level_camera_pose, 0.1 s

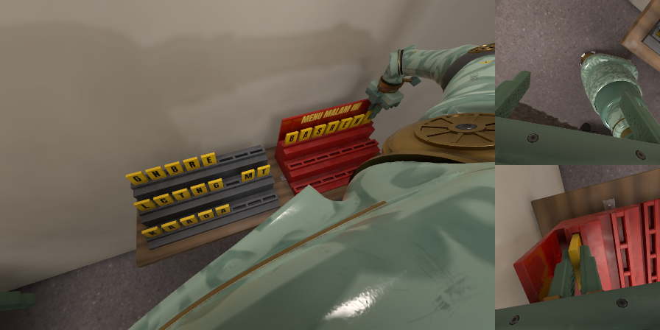R 497 486 574, 12 99 4, 32 0 -95, 8. L -427 385 -57, 0 100 0, 79 0 62, 110. Base. Head -38 56. Camera 1454, 0 83 56, 100 0 0
R624622394512599504532500405008 L393596236500600500579500562110 B500500500 E500500

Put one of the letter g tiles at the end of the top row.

R624623393512599504532500405000
